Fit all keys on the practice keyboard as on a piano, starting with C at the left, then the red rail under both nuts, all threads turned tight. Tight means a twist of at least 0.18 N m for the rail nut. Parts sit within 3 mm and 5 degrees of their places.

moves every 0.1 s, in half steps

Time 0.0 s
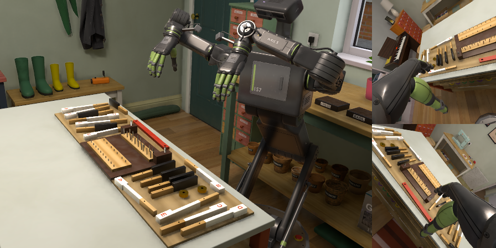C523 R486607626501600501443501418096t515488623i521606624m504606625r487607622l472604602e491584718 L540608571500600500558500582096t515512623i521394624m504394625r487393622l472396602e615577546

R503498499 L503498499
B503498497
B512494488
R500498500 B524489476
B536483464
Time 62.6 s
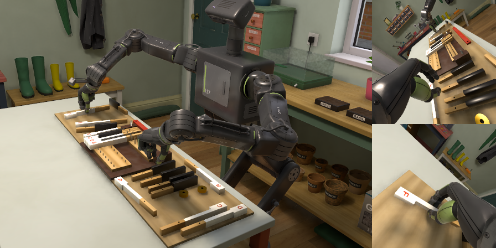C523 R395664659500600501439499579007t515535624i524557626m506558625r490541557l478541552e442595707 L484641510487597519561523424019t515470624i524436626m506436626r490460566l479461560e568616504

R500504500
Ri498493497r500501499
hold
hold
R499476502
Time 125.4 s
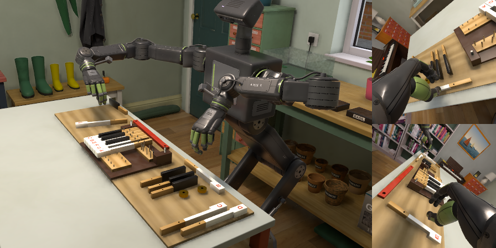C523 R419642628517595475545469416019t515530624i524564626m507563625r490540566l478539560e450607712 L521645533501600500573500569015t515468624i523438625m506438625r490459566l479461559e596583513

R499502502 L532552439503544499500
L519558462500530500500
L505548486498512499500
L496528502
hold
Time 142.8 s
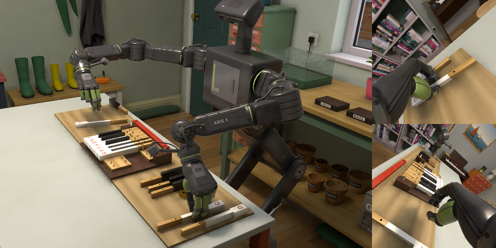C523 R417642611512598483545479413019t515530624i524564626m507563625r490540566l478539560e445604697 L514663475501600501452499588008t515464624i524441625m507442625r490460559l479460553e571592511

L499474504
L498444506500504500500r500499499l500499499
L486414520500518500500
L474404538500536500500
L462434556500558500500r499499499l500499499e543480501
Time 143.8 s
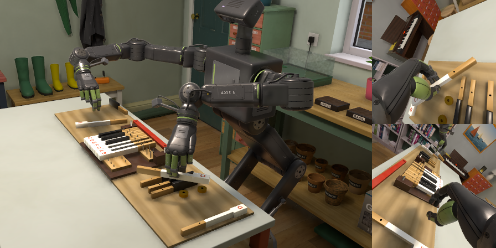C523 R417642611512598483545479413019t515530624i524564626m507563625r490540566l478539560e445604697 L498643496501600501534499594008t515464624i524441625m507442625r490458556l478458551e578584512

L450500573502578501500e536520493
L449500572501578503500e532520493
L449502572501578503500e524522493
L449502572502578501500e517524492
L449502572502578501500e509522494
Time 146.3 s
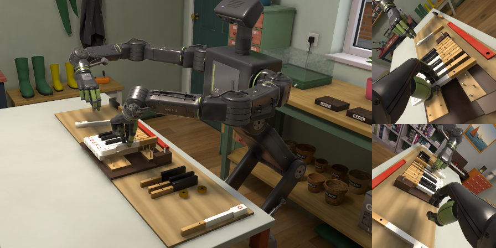C523 R417642611512598483545479413019t515530624i524564626m507563625r490540566l478539560e445604697 L457650554497600501553502415008t515464624i524441625m507442625r490458556l478458551e539602523

L497508501
L499508502
L501506503
hold
hold
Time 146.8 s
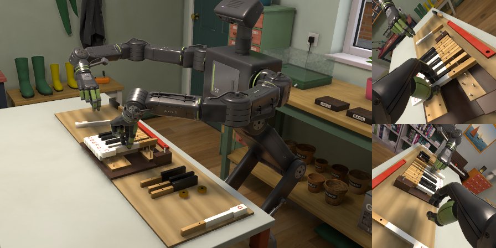C523 R417642611512598483545479413019t515530624i524564626m507563625r490540566l478539560e445604697 L457652553497600501553502415008t516464624i524441625m507442625r490458556l478458551e539603523

L499502504
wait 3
L500506500503500499500
L500510500504500498500
L499514502504502498500
L498516503
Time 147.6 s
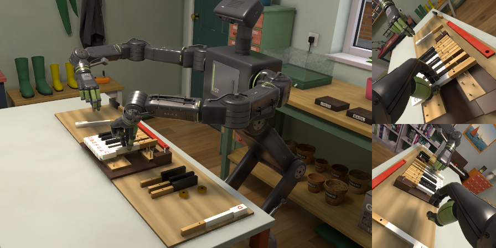C523 R417642611512598483545479413019t515530624i524564626m507563625r490540566l478539560e445604697 L457653553498600503552504415008t516464624i524441625m507442625r490458556l478458551e539604523

L498512503501502498500
hold
hold
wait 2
Lt501494498i500503499m499503499
Lt500499500i500501500m500501500
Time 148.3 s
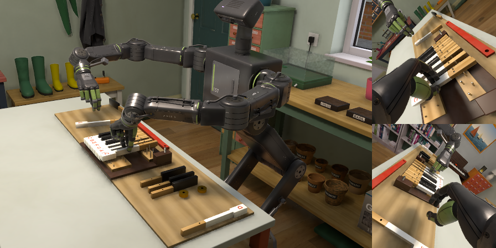C523 R417642611512598483545479413019t515530624i524564626m507563625r490540566l478539560e445604697 L457654553498600504551504414008t516465624i524442625m507442625r490458556l478458551e538605524

Lt500502500i500498500m500498500
Lt500502500i500497500m500497500
Lm500497500
hold
hold
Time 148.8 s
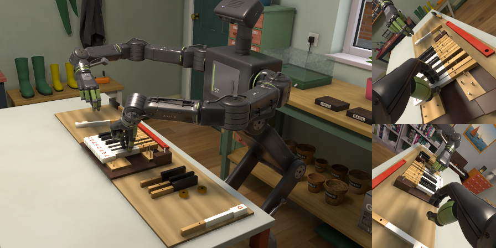C523 R417642611512598483545479413019t515530624i524564626m507563625r490540566l478539560e445604697 L457654553498600504551504414012t516467624i524440624m506440624r490458556l478458551e538605524

L499500502i500498501
L499484502
L501458503500498500500i500498501e530480481
L515448486500480500500t500503500i500498500m500496500r500500503l500501503e558470465
L540460459500450500500i500498500r500501504e603472442
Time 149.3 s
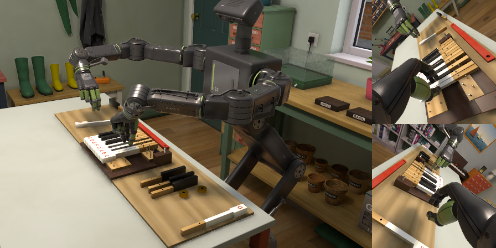C523 R416642612512598483545479413019t515530624i524564626m507563625r490540566l478539560e445604697 L458647552498600504556504417015t516468624i524438625m507438625r490458557l478459551e541601522

L557480437500430500500r501503504l501502506e636472436
L563492432502424501500t500502500i500499500r500501505e641476446
L561496435502422501500r500500504l500500503e635476462
L562500438503420499500r500499503l500500502
L562500438503422499500t500498500i500501500r500500503l500500502
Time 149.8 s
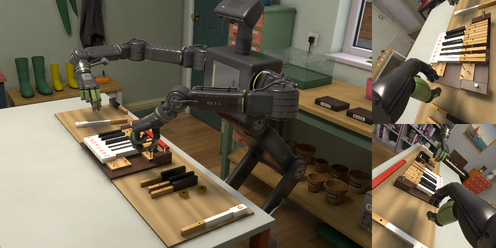C523 R417642611512598483545479413019t515530624i524564626m507563625r490540566l478539560e445604697 L474645533496600502596505473020t515471624i524436625m507435625r490459564l478460558e569591512

L560500437503422499500t500493499i500503499m500502499r500500501l501500501
L561502435501420498500t500499500i500501500m500501500r500500501l501500501
L561502435502420497500t500495499i499503500m500503500r500500499l501500499
L561502435502420497500t500501500i500499500m500499500r500500501l500501501
L561502435501420498500t500495499i500502499m500502499r500500499l500500499e568512500
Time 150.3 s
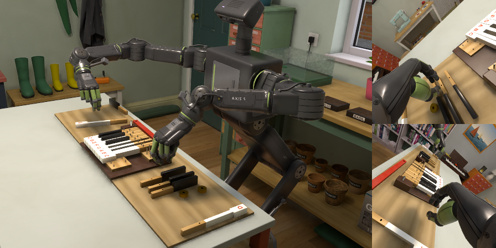C523 R417642611512598483545479413019t515530624i524564626m507563625r490540566l478539560e445604697 L493644513495600500586504551014t515466623i523438625m507437624r490460565l479461559e586590511

L561502435501422498500t500501500i500501500m500500501r500500501l500500501e559510502
L560500434502422497500t500496499i500503500m500503500r500500499l500500499e549510502
L561502432503420495500t501492498i499505499m499505499r500500497l500500497
L561502432502420497500t500504501i500498500m500499500r500500501l500500501
L561502432502420497500m500498501l500500502
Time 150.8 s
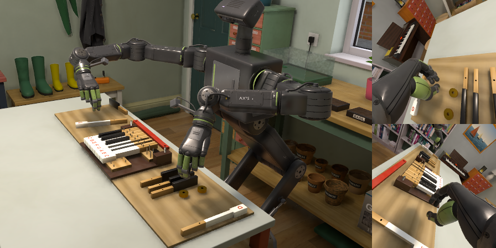C523 R417642612512598483545479413019t515530624i524564626m507563625r490540566l478539560e445604697 L509645494496600499530502595009t516464623i523440624m506439624r490460565l479461558e591589511

L561502432502420497500i501496501r500500502l500500502
L561500432503420495500r500500501e514506500
L560500434503420495500e507504500
L556514439502426497500e504512498
L549540446502434497500
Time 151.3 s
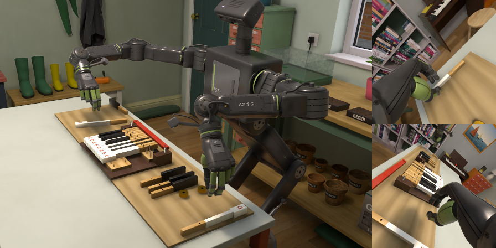C523 R417642612512598483545479413019t515530624i524564626m507563625r490540566l478539560e445604697 L524646477499600500466500594016t515469624i524438625m506438625r490460566l478461560e589589511

L536554462502452497500
L518554484501476498500
L507538497
L501516503
L498504506500500500500
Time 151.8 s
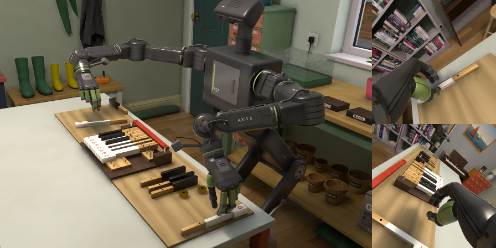C523 R417642611512598483545479413019t515530624i524564626m507563625r490540566l478539560e445604697 L529656471500600501446499584016t515469624i524438625m506438625r490460566l478461560e587593510

L497500505
hold
hold
hold
L499510504
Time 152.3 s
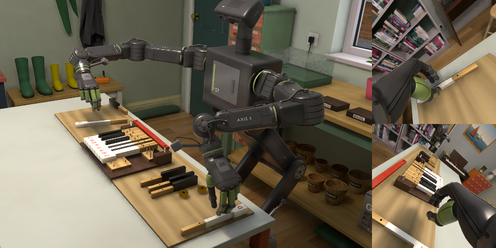C523 R417642611512598483545479413019t515530624i524564626m507563625r490540566l478539560e445604697 L529656471500600501446499584016t515469624i524438625m506438625r490460566l478461560e587593510

L498520506
L499524504
L499524504
L499520504
L499516504
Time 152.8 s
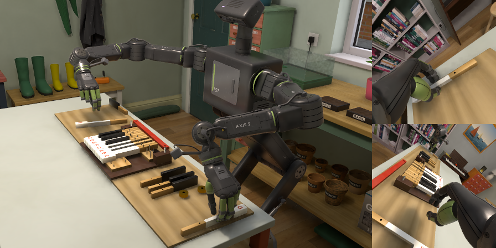C523 R417642611512598483545479413019t515530624i524564626m507563625r490540566l478539560e445604697 L529662471500600501446499584016t515469624i524438625m506438625r490460566l478461560e586595510

hold
hold
Lt500496500i500504500m500505500
hold
Li500505500m500505500
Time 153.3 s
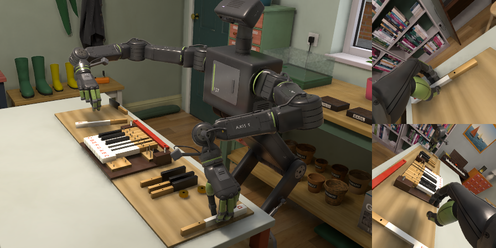C523 R417642611512598483545479413019t515530624i524564626m507563625r490540566l478539560e445604697 L529663471500600501446499584010t515466624i524441625m506441626r490460566l478461560e586596510

Lt500502500i500505500m500501500
Lt499500500i499500500m500501499
Lt500493498i499501499m500503498r500500499
Lt501487496i499503498m500505497r500500497l501500497
Lt502485495i499506498m499507497
